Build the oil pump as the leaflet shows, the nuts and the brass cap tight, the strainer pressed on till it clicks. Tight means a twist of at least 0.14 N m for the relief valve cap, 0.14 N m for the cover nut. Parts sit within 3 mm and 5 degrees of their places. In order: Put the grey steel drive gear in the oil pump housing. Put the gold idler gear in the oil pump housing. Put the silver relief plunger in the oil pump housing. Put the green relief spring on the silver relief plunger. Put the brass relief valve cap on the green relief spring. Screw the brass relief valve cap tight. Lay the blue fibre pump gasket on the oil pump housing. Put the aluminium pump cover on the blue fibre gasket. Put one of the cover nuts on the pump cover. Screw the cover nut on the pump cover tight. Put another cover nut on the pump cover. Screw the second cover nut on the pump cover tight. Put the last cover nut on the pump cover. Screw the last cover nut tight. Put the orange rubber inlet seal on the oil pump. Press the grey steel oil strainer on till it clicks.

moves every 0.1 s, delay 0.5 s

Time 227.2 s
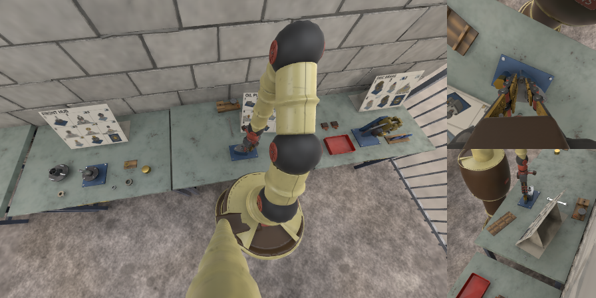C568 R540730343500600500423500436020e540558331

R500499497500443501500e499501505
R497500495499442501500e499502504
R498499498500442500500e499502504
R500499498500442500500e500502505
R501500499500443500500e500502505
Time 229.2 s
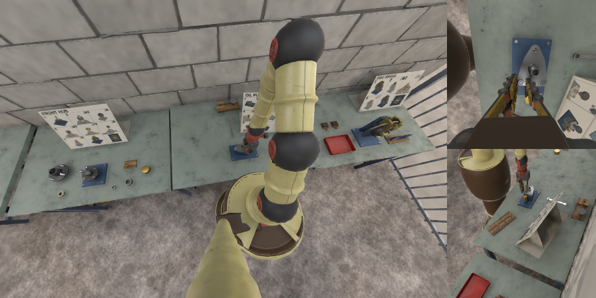C568 R540731342500600500466500594020e541557332

hold
hold
hold
R500499500501525500500
R501499499501548500500
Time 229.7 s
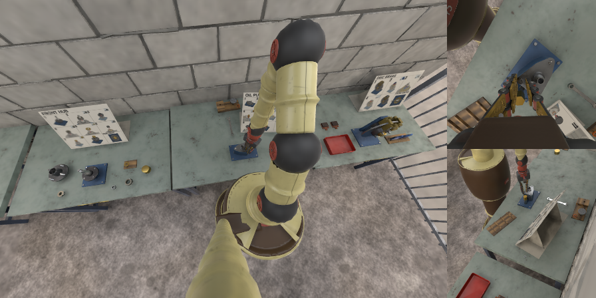C568 R540730343500600500427500568018e541558331

R501499499501555500500
R500499499500553500500
R500499499500553500500
R500499499500556500500
R499499499500557500500
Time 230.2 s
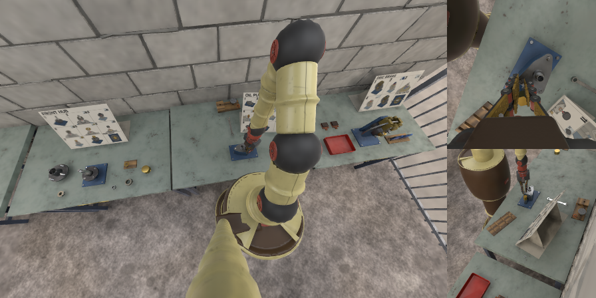C568 R540731343500600500445500584012e541558331

R499499499500558500500
R499499499500558500500
R499499499500558500500e499501501
R498499499501558500500
R498499499501558500500e499501500
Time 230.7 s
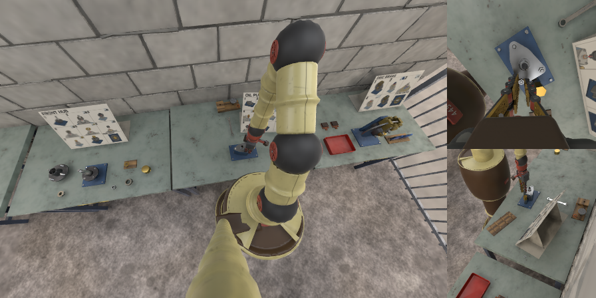C568 R540731342500600500544500590012e541558331

R498499499501557501500e500501502
R498499500501557501500e500501502
R498499500501558501500e500501503
R498499500501558501500e500501503
R498499501501558501500e500501503
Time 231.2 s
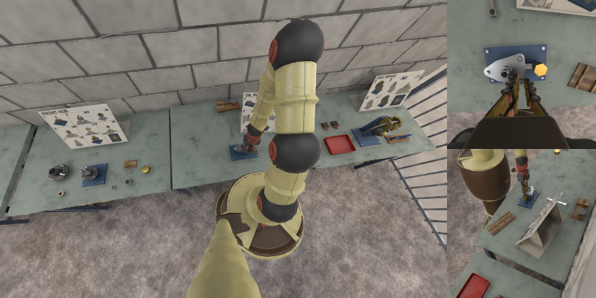C568 R540730342501600500600499502012e540558331

R498499501501558500500e499501503
R498499501501558500500e500501502
R499499501501558500500e501501501
R499499501501558501500e501501501
R499499502501558500500e501501501
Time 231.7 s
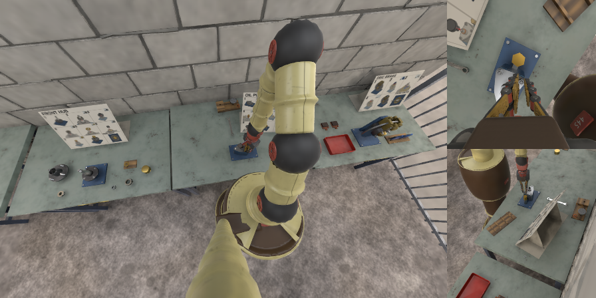C568 R540731342501600500548499412012e540558332

R500499501501558500500e500502501
R500499501501557500514e501501501
R500499501501540500508e500501501
R500499501501516500500e502509453
Re502509453
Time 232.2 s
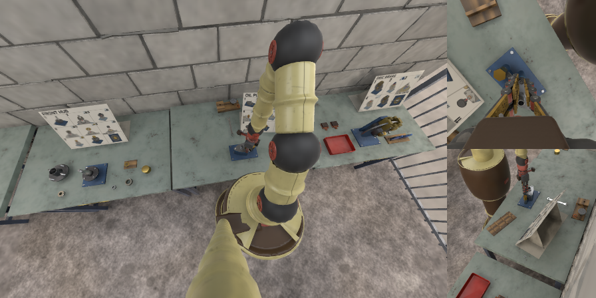C568 R540731343500600499444500417012e540558332

R500499501501499500500e502509454
R500499499501482500500e500501501
R501499497500459500500e500501501
R501499496500446500500e499501502
R501499496500442501500e500501504
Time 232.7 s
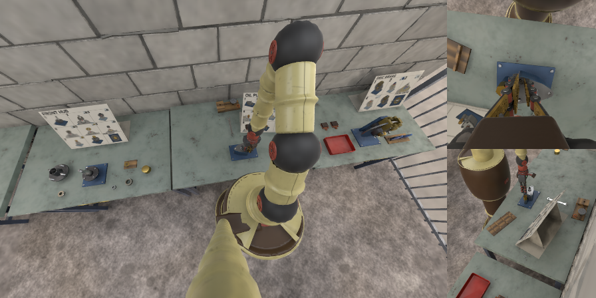C568 R540731343500600500404500471013e540558332

R501500497500442501500e500502504
R501500498500442500500e499502505
R501500498500443500500e499502505
R501499498500443500500e499501505
R500499497500442501500e499501505
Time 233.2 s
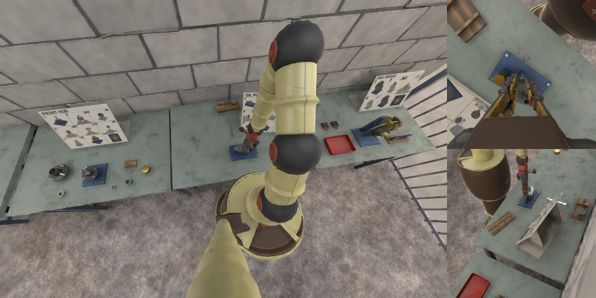C568 R540730343500600500439500421020e540558331

R497500494499442501500e498502505
R497499497500442500500e499502504
R499500498500442500500e500502505
R501500499500443500500e501502503
R502500499500443501500
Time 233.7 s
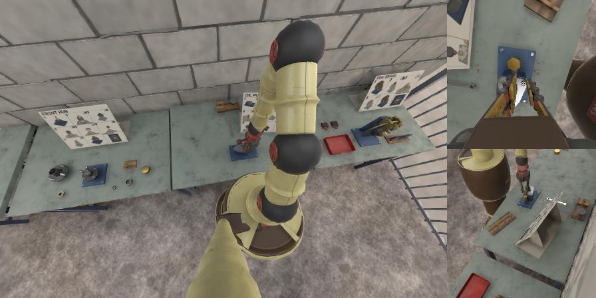C568 R540731343501600500542500409021e540558330

R502499499500442501500
R501499498500442500500
R500499498500443500500
R500500499500443500500
R500500499500444500500
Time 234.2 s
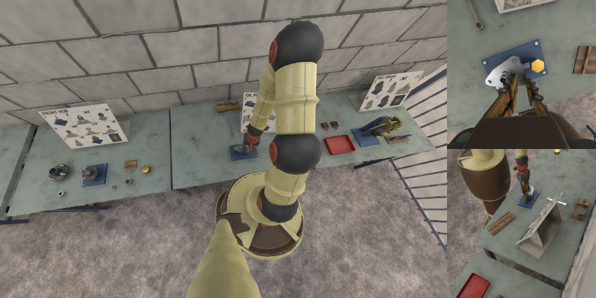C568 R540731343500600500600500495020e541558331

R501499499500445500500
R501498499500445500500
R501498499500444500486
R501499499500443500500
R501499501500443500500
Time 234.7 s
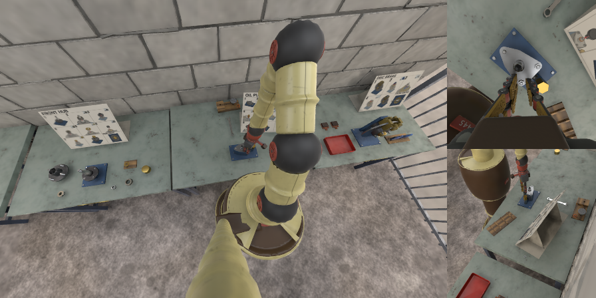C568 R540731343500600500550500587020e541558331

R501499500500458500500
R501499499500481501500
hold
hold
R500499500501501500500
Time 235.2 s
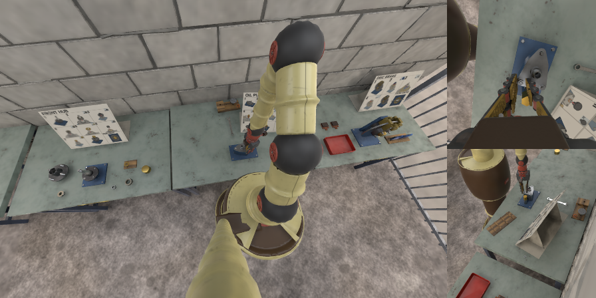C568 R540731343501600500448501586020e541558331

hold
hold
R500499500501505500500
R501499500501525500500
R501499500501546500500
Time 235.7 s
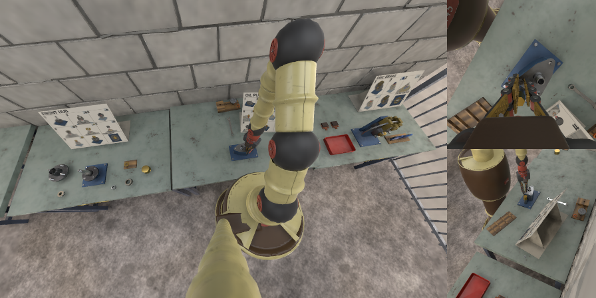C568 R540731343500600499426501568012e541558332

R501499500500556500500
R501499499500558500500
R501499499501557500500
R501499499501556499500
R500499498500556499500
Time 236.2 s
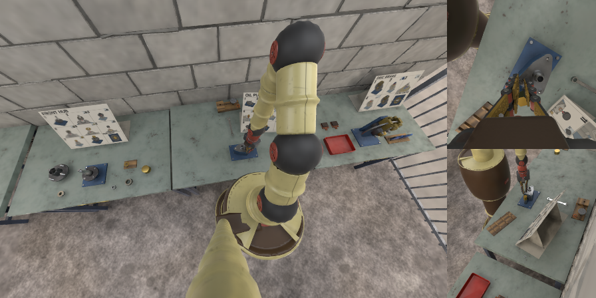C568 R541731343500600500445500583012e541558331

R500499498500556500500
R500499498500557500500
R499499498500557500500
R499499498500556500500
R498499498500556500500e499502499
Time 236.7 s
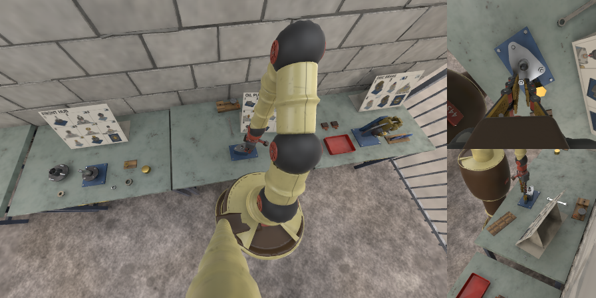C568 R541731342500600500545500589012e541558331

R498499499500556500500e499502502
R498499499500556500500e499502503
R498499499500557501500e500502502
R497499500501556501500e499501501
R497499500501550501500e499501502
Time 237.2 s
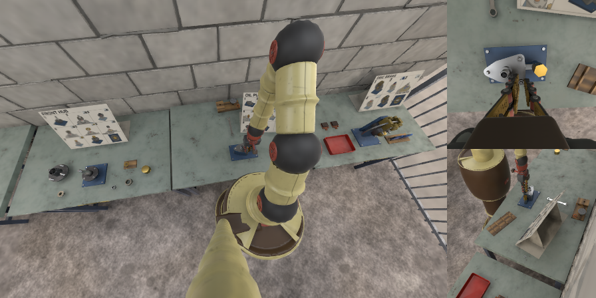C568 R540731342501600500600499503012e540558331

R497499500501544501500e499501502
R497499501501541501500e500502502
R498499501501540500500e500502502
R498499501501540500500e500502502
R498499501501540501500e500502502
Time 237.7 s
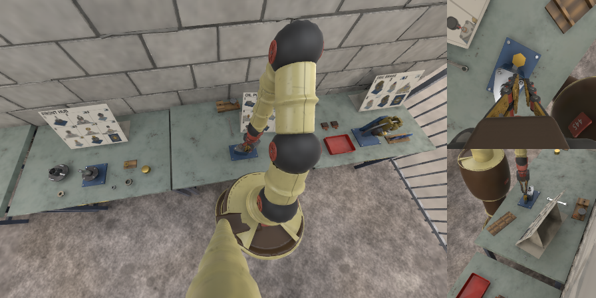C568 R540731342501600500552499415012e540558331

R498499502501540501500e500502502
R498499502501540501500e500502502
R498499502501540500500e500502501
R499499502501539500500e499502501
R499499502501539500500e500502501
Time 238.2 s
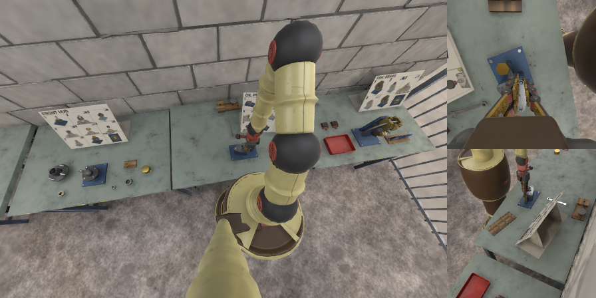C568 R540731342501600500477500403012e540558332

R499499502501538500514e500502501
R499499502501525500508e500502501
Re503509454
Re503509453
R500499499501496500500e503509454
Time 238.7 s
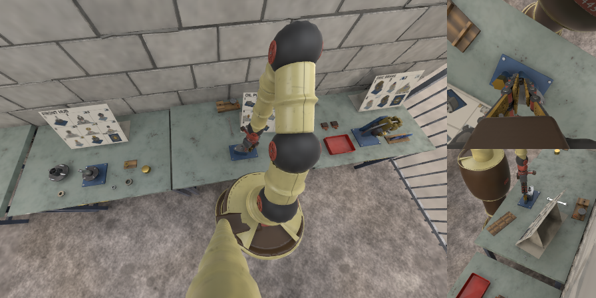C568 R540731343500600499417500445012e540558332

R501499497501477500500e503508456
R500499496499454501500e504507467
R500499497498436502500e503505480
R500499497498427502500
R500499498498426502500
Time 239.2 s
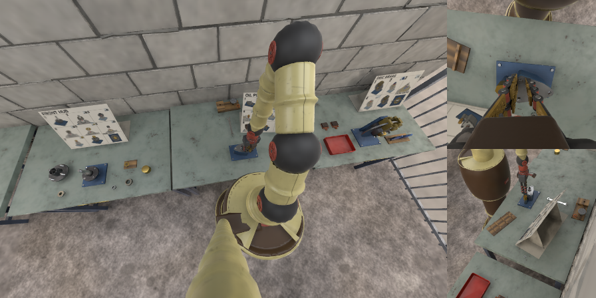C568 R540731343501600500404501471020e540558331

R501500499498429501500e501499526
R501500499499438501500e500501510
R500499497500442501500e500502504
R500499496501441500500e499502503
R496499494500440500500e497502504
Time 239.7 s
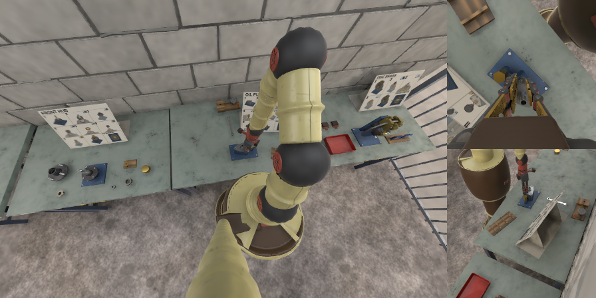C568 R540730344501600501454501411020e540558326

R496498498501440500500e499501504
R499499499500441500500e500502505
R502500499500442500500e500502505
R502500501500443501500e501502504
R502499499500443501500e500502504
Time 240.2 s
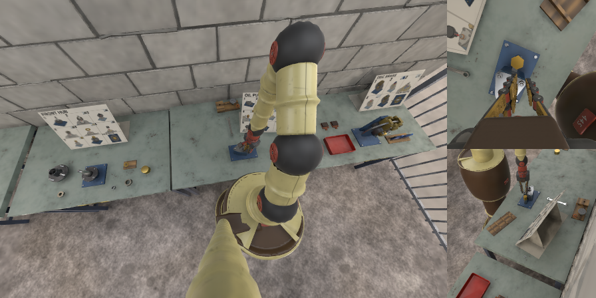C568 R539731342500600500562500422020e539558330

R501499498500442500500e500502504
R500499498500442500500e499502503
R500499498500443500500e499502504
R500499499500443500500e499502504
R500499499500443500500e499502504
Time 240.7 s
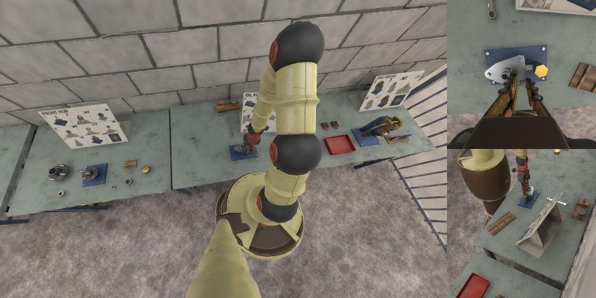C568 R540731343500600500598500521019e540558331

R501499499500443500500e500502504
R501499498500443500487e500502499
R501499499500443500500
R501499499500445500500
R502500500500464501500
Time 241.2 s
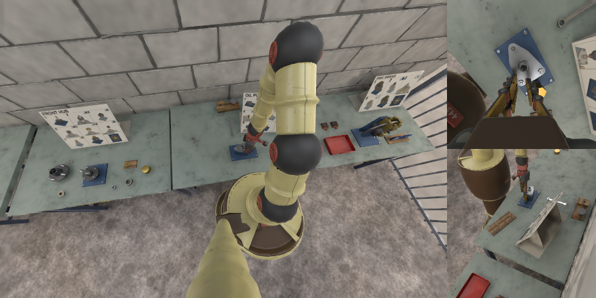C568 R540731343500600500526500597020e541558331

R502500499500487501500
R501499499
hold
hold
hold
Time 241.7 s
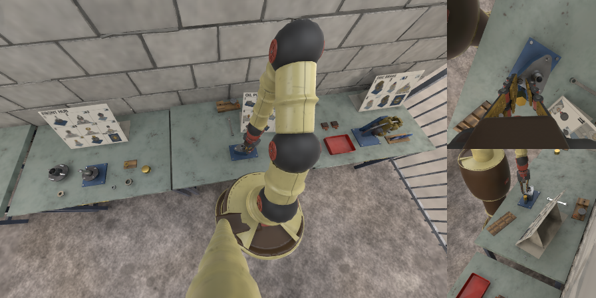C568 R540730343500600500430500571020e540558331

R500498500501519500500
R500498500501537500500
R500498500500544500500
R500498500500545500500
R500498499500545500500
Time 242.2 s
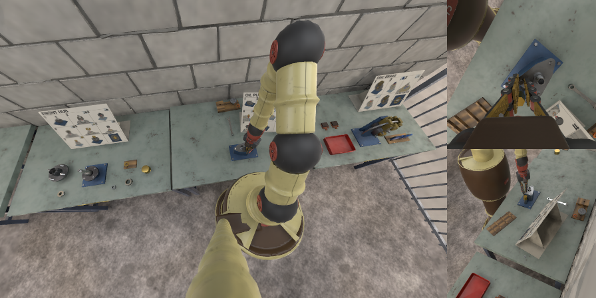C568 R540731343500600500426500568012e541558331

R500498499501545500500
R500498499501545500500
R500498499501545500500
R500498498500545500500
R500498498500545500500
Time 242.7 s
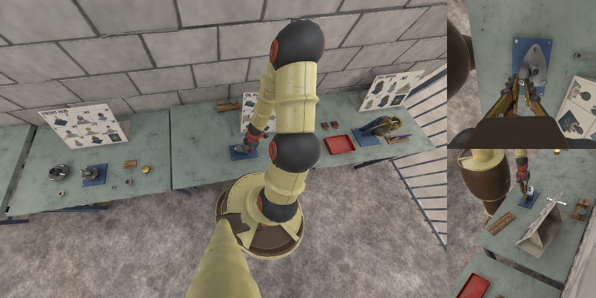C568 R540731342500600499484501599012e541558332

R500498498500544500500
R500498498501544500500
R500498498501544500500
R499499498501542500500
R499499498500532500500
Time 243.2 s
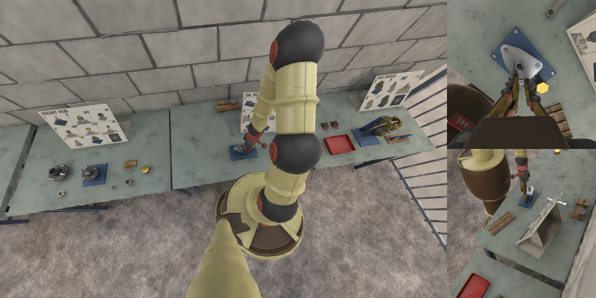C568 R540731342500600500562500578012e541558331

R500500499500491500500
hold
hold
hold
hold
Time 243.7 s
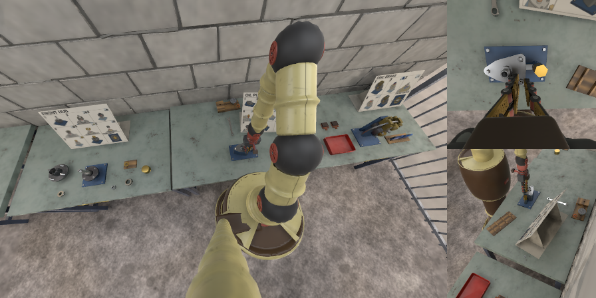C568 R540731342501600500599499511012e540558330

R501499499500510500500
R501499499500521500500
R500500499501525500500
R500500499501524500500
R500500499501516501500
hold
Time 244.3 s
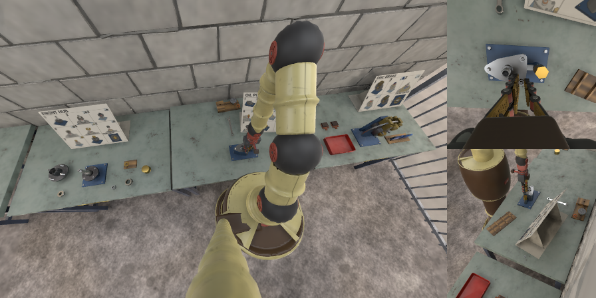C568 R540731343501600500597499524011e540558331

hold
hold
R500499500500509500500
R500499500500517500500
R500499500500513500500
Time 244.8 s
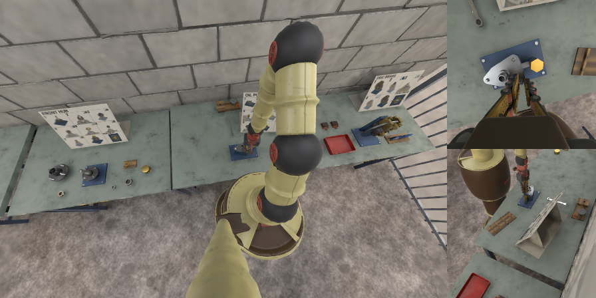C568 R540731342501600500599499487013e540558331

R501499501501505500500
hold
R501499501
hold
R501499501500502500500
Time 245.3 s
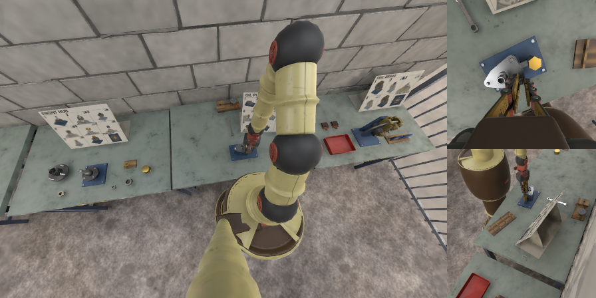C568 R540731342501600500596499474013e540558331

R501499501501510500500
R501499501501516500500
R501499501501512500500
hold
hold
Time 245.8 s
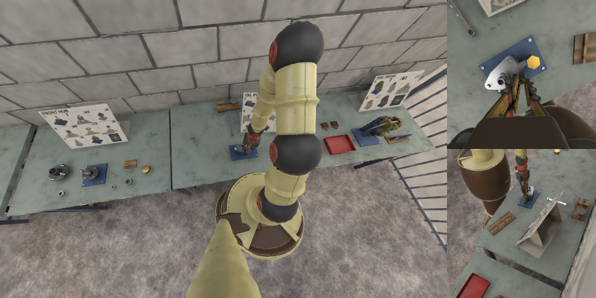C568 R540731342501600500595499469013e540558331

R501499501501510500500
R501499501501518500500
R501499501501513500500
hold
hold
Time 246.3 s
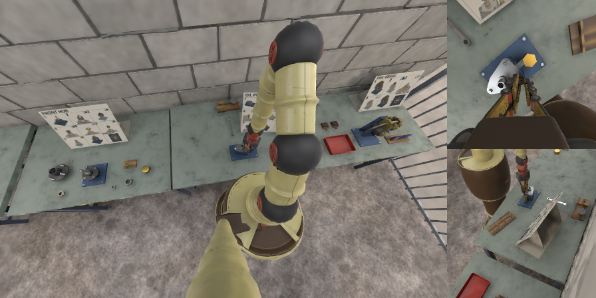C568 R540731342501600500588499453013e540558331

R502499501500509500500
R502499501501517500500
R502499501501513500500
hold
hold
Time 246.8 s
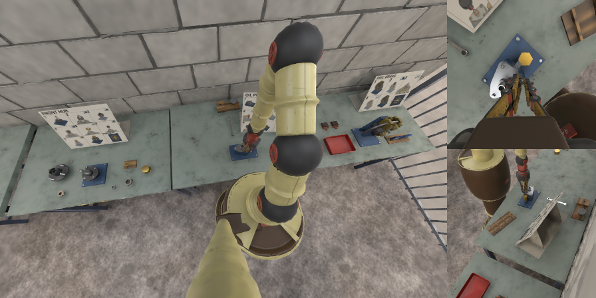C568 R540731342501600500579499438012e540558331

R501499499500500500500
hold
hold
hold
R501499498
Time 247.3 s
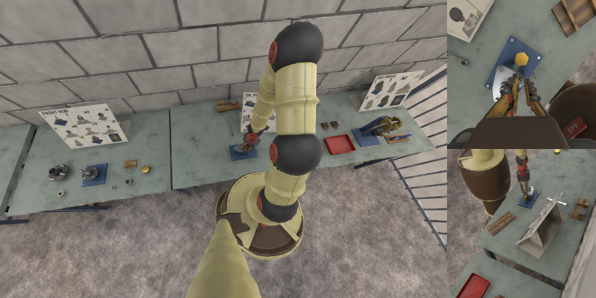C568 R540731342501600500567500426013e540558331

hold
hold
hold
R501499498500500500514
R501499498500500500507
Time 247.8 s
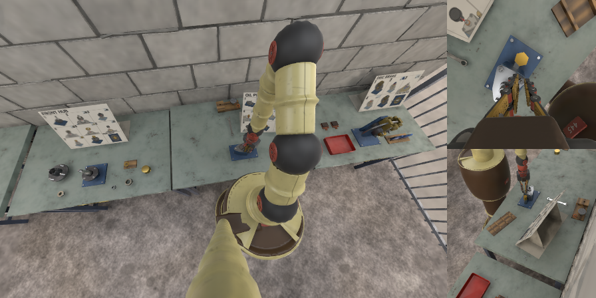C568 R540731342501600500567499426013e540558331

hold
hold
hold
hold
hold
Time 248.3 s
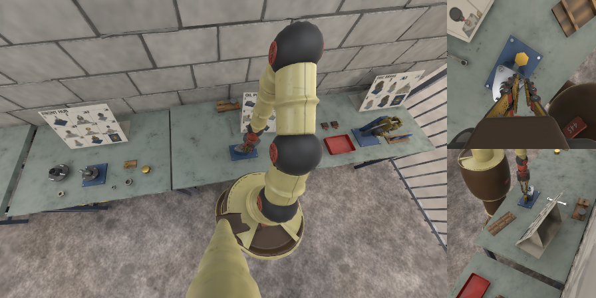C568 R540731342501600500567499426013e540558331

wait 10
R501493499
R501486500
R501484500
R502485499
R503486499
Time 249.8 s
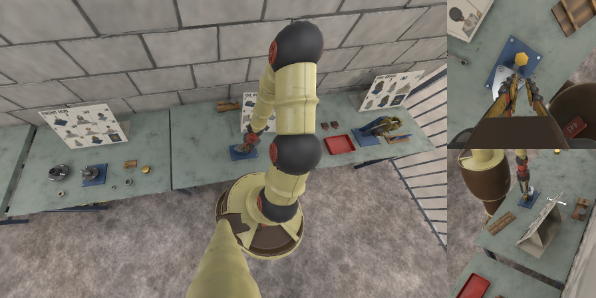C568 R540731342501600500567499426020e540558331

R512488501500498500500e509493494
R524491506500496499540e518496491
R530492502500496500540e523496489
R524488503500497500540e519492492
R513495499500498500540
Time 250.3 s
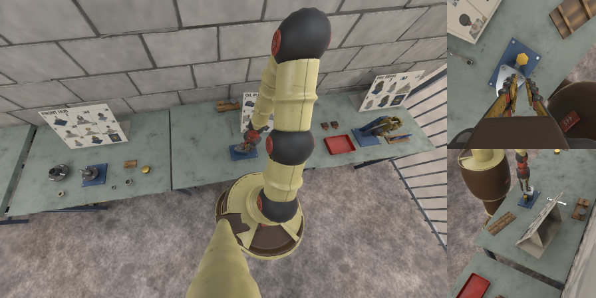C568 R540724343501600500567500426020e540552330

R502498500500499500540
R498499500500500500540
R499498500500500500540
R500498499500500500533
hold
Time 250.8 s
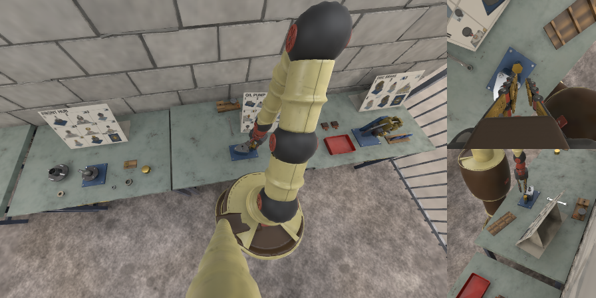C568 R549721344502600501570499428020e547549327

R501499498
hold
hold
hold
hold
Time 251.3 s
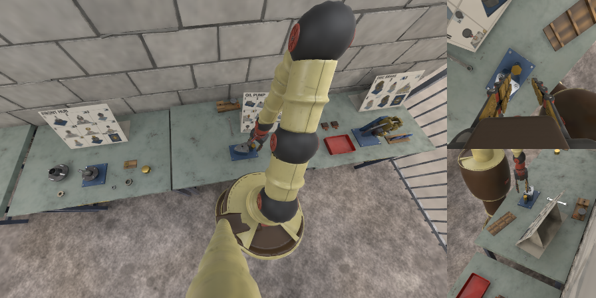C568 R549721345502600501570499429055e548548326

hold
R500499498
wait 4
R501499500
R503498503501500500500
R505498506502499500500
R506498508503499500500
R507498510504499500500
R509496513505499500500
